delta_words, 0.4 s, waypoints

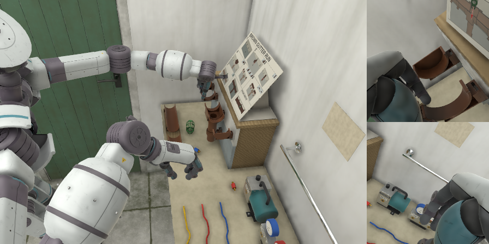R 3 665 506, 8 99 7, 98 -9 15, 24, tips 21 36 153, 34 80 154, 9 80 154. L 123 893 1257, -5 100 1, 15 2 -99, 18, tips 22 -30 153, 23 -82 155, 9 -54 80. Base. Camera 1161, 1 66 75, 100 -2 0

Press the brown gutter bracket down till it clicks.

R up 1 near 1 tipaway 0t500500500i501500500m500499501 L up 14 open 1t500499500i500497500m499500512 B500500500
